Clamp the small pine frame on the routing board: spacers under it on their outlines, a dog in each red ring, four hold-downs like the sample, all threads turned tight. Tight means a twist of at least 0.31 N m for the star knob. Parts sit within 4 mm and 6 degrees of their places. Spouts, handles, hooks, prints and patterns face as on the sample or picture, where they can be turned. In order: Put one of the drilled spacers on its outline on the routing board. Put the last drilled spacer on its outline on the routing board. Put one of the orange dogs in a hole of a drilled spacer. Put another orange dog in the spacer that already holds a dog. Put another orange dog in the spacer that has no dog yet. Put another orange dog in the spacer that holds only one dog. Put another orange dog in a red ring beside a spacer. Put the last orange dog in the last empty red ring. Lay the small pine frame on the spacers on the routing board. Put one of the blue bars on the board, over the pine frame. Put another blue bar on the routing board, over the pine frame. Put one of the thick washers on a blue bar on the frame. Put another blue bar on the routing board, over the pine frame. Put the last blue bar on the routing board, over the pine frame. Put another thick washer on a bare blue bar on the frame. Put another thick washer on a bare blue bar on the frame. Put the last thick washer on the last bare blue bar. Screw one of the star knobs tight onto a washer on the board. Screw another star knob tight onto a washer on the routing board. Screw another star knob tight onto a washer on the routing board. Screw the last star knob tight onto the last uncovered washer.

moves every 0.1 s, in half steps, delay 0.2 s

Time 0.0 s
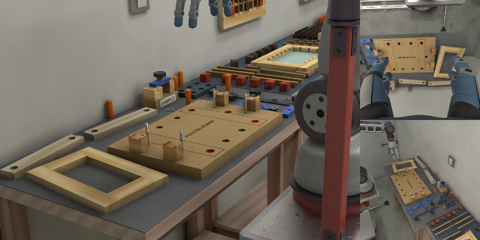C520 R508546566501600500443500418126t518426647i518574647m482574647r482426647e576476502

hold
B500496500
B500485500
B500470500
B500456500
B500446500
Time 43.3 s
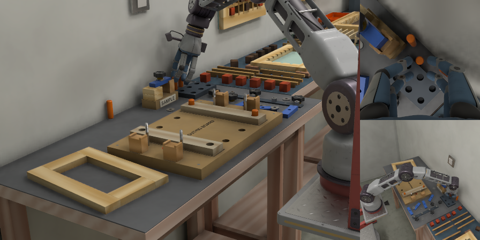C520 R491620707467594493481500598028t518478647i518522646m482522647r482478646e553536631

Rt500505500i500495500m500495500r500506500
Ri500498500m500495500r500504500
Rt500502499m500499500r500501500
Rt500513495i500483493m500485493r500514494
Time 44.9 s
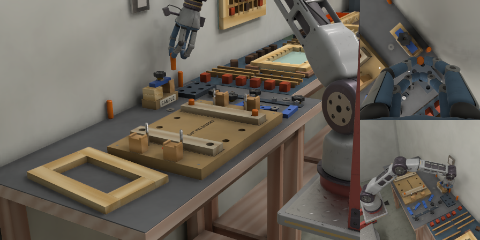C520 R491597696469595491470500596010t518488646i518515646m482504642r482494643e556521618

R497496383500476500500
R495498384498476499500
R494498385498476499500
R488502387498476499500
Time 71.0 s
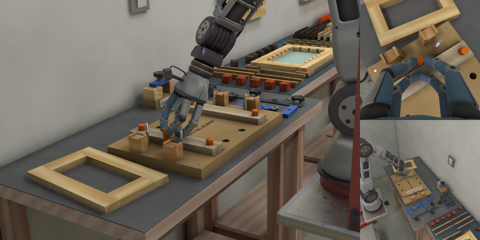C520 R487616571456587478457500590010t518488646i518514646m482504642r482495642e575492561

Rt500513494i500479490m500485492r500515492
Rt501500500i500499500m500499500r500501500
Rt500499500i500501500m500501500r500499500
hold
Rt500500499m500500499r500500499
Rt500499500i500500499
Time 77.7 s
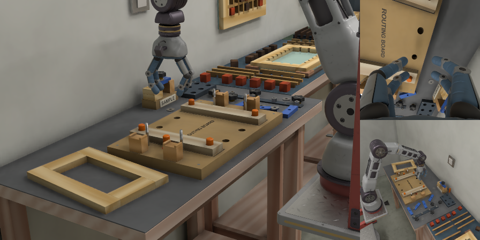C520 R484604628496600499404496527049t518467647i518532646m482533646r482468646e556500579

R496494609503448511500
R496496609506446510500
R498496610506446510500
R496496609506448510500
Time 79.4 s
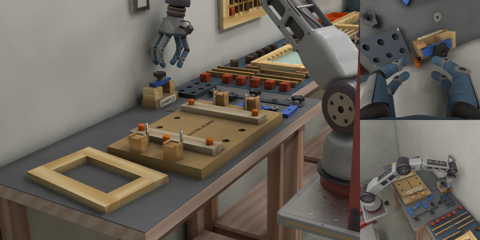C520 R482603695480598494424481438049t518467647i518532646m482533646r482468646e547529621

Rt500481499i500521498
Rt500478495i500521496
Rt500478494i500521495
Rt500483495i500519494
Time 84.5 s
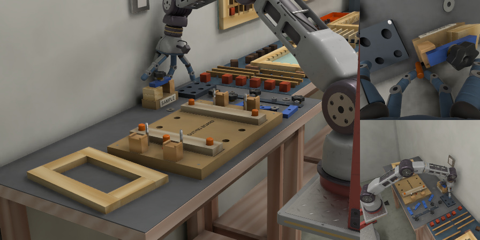C520 R479618697480598495424481438126t519401631i518603628m482515650r482486650e544535624

R521406470501494498500
R541422445501492498500
R557450424500492500500
R568472412500492500500
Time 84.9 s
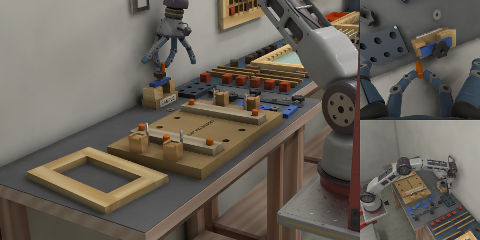C520 R480605695480598495424481438126t519401631i518603628m482515650r482486650e547528620

R569488405500490500500
R569494405500490500500
R571494406501490498500
R571496406501492498500
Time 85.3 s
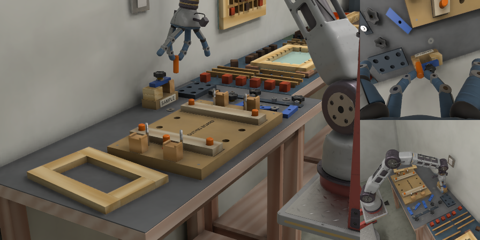C520 R494595676480598494429482432126t519401631i518603628m482515650r482486650e558510604

R570496404500490500500
R570496404498490499500
R569496405499490497500
R571500406499492497500
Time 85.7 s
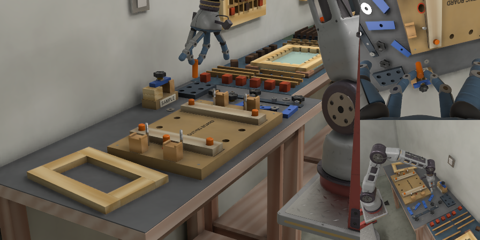C520 R509594656481598494434482427126t519401631i518603628m482515650r482486650e570499587

R567508409500492500500
R557532424500492500500
R542554443
R522558471
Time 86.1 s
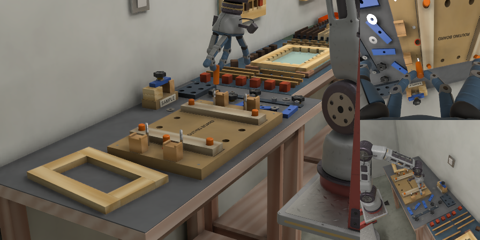C520 R523594636481598493438483423126t519401631i518603628m482515650r482486650e582492569

R507544490
R500526500
R500508500500498500500
hold
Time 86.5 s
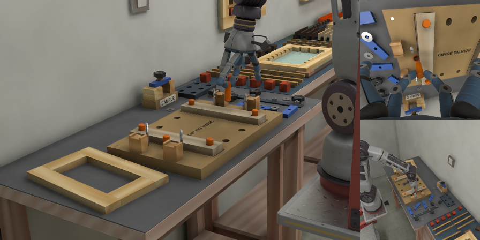C520 R529605628482598492440483422126t519401631i518603628m482515650r482486650e584492567

hold
R500500500505500498500
R498504499510500499500
R499512497509500500500
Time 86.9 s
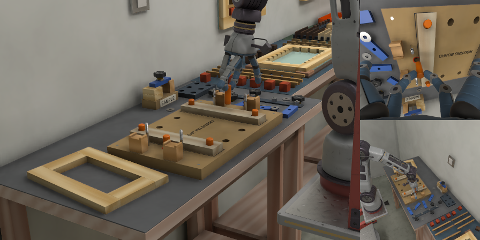C520 R529606628482598492441483421126t519401631i518603628m482515650r482486650e584492567

R500520500
R500528500
R500534500
R500534500
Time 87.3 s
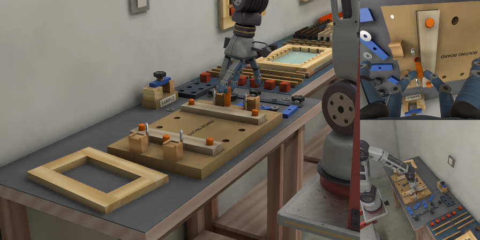C520 R529608628482598497441487421126t519401631i518603628m482515650r482486650e584492566

R500534500
R500530500
R500526500
R500516500
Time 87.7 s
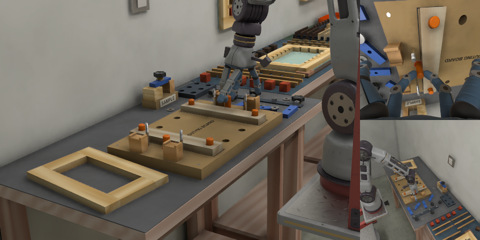C520 R529615628482598497441487421126t519401631i518603628m482515650r482486650e581493570

hold
hold
R500502500
R500500500
hold
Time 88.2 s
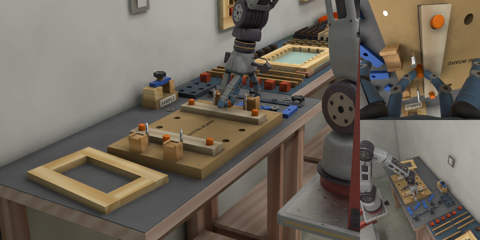C520 R529618628482598497441487421126t519401631i518603628m482514650r482486650e580493572

hold
Rt500510508m500509500r500491500
Rt500502502m500512500r500488500
Rt500498498m500512500r500488500
Rt500493495m500506499r500494499
Rm500499498r500500498
Rt500499499m500497498r500503497
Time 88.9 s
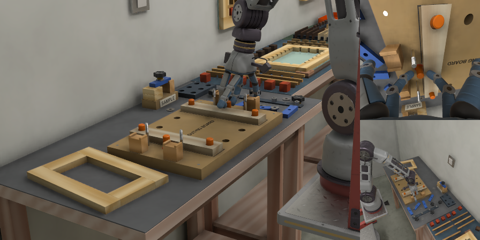C520 R529618628482598497441487421126t519404634i518603628m482524650r482476650e580493572

Rt500500499
Rm500499499
Rt500501500
Rm500500499
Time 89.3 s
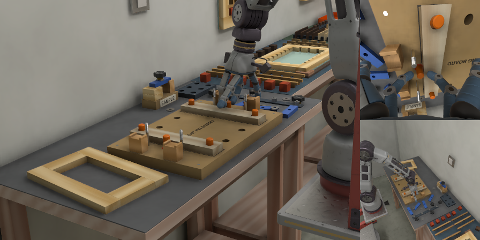C520 R529618628482598497441487421126t519400630i518603628m482523648r482478647e580493572

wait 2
R500482500t500529516i500467518m500513500r500487499
R499464497t500532516i500464518
R485444490t500529511i500467513
R464436478t500517503i500480504r500495500
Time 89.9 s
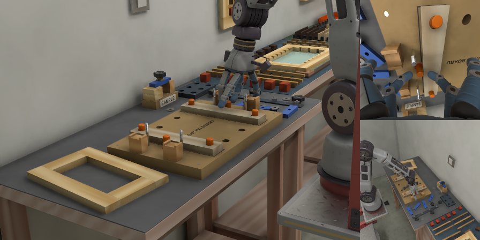C520 R529616628482598497441487421126t519417641i518588639m482528647r482472647e580493572

R437444461t500504501i500486501
R417466448499502497500i500488500
R407482441i500489500
R405490440500502496500i500489500
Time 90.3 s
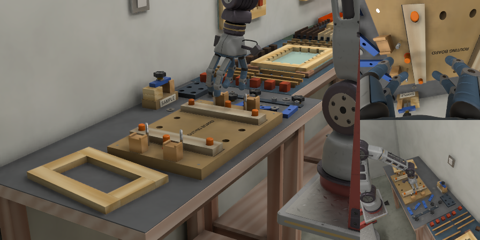C520 R520604623482598498440488421107t519436647i518559646m482535647r482465647e583492565

R403492439500502496500i500489500
R402492441499502497500i500489500
R402492441499502497500i500488500
R402494441498502495500t500522501i500488500m500487498r500513498
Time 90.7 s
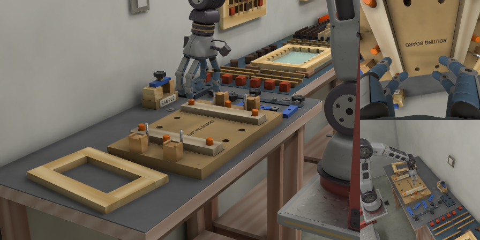C520 R500602610486599499438491422096t519433646i518545646m482535647r482465647e577492565

R403492439t500513500i500499500m500501500r500499500
R405492440499500497500t500511499i500500501m500503500r500497500
R406494438499502497500t500505499i500501500
R407498436500502496500t500508500i500499500
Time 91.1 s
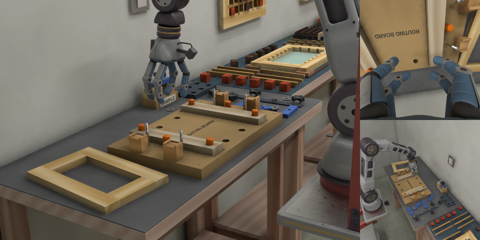C520 R482601599490599499437492423071t519448647i518535646m482529646r482471646e565495565

R413500430500502496500t500510500r500499500
R419508422500502496500t500511500i500499500
R428516414499502497500t500509500i500486498m500487498r500513498
R437520410499502497500t500522496i500466490m500467490r500533490
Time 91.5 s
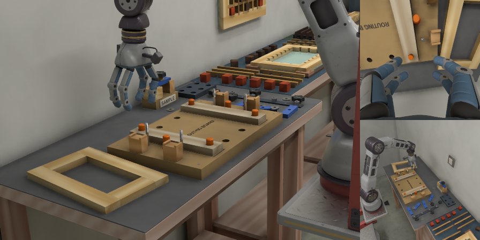C520 R461600584494600500436495424063t519458646i518536647m482535646r482465646e551500564

R444524406500502496500t500501500i500502500m500502500r500498500
R447528404500502496500t500498501i500512503m500511503r500489503
R450530403500502496500t500491501i500520504m500520504r500481504
R450530403499502497500t500497500i500509501m500509501r500491501
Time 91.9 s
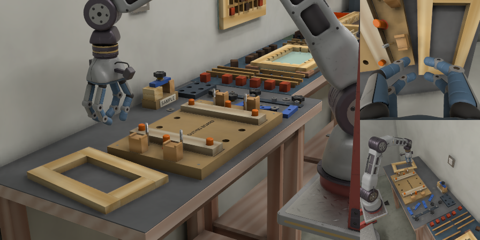C520 R448604564497600500434498425035t519470646i518521644m482521644r482479644e538506558

R450532403499502497500
R451532405499502497500
R454534412
R460536422
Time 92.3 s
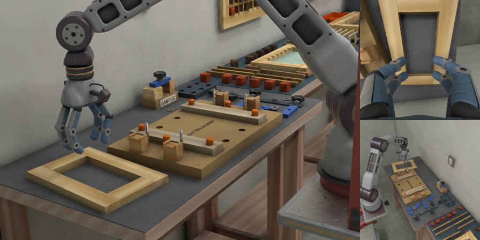C520 R437611544500600501433500426054t519465646i518535647m482535646r482465646e527514550

R474536447
R488534475
R497520494
hold
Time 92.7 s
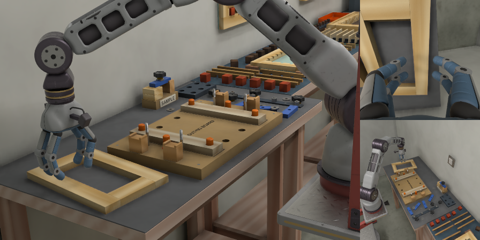C520 R430618530501600501433501426054t519465646i518535647m482535646r482465646e518522542

hold
hold
R500508500
R502518501
R502530501
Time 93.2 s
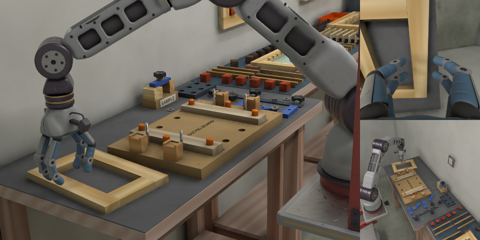C520 R430620530500600500433500426054t519465646i518535647m482535646r482465646e517523542

R500532500
R500530500
R500522500
R500514500
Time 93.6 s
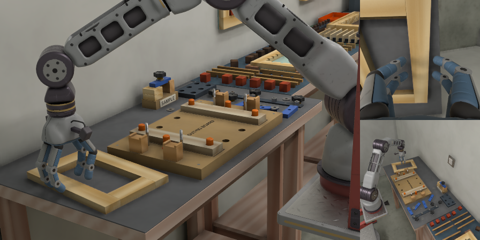C520 R430625530500600500433500426054t519465646i518535647m482535646r482465646e515525542

hold
hold
hold
R500500500t500503500i500496500m500497500r500503500
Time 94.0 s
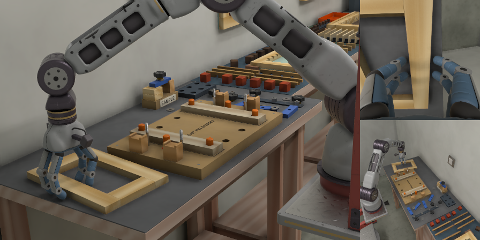C520 R430629530500600500433500426054t519465646i518535647m482535646r482465646e515526542

R500502500t500506500i500493500m500493500r500507500
Rt500509500i500490500m500490500r500510500
Rt500511500i500490500m500489500r500511500
Rt500508498i500487497m500488497r500512497
Rt500519493i500470488m500471489r500529489
Rt500531485i500454474m500455475r500544475
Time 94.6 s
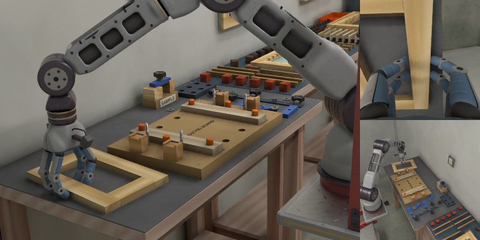C520 R430629530500600500433500426039t519473646i518528647m482528647r482473647e514526542

Rt500534483i500452471m500452472r500547472
hold
Rm500453473r500546473
hold
R500496500
R500488500501500498500
R500476500
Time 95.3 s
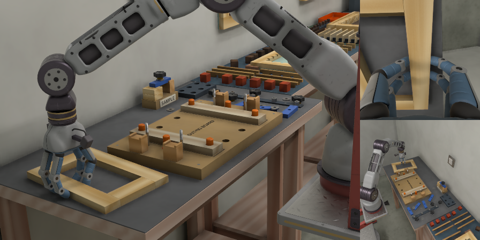C520 R430629530500600500433500426035t519475645i518526646m482526646r482475645e514526542

R501454498500502500500
R504434502500506500500
R508414518501516498500
R516408538501526498500
